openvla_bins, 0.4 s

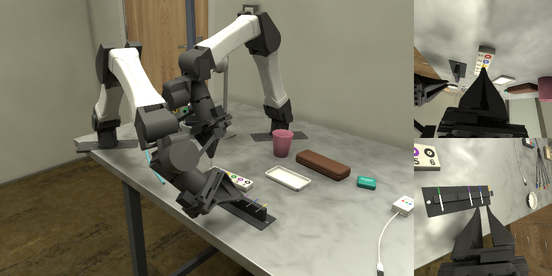R 65 126 687, 74 63 22, 54 -36 -76, 15. L 9 45 864, 37 93 4, 65 -29 70, 0. Camera 453, 0 -91 -40

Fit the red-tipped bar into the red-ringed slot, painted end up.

128 128 128 128 128 128 48 129 130 130 129 128 127 0
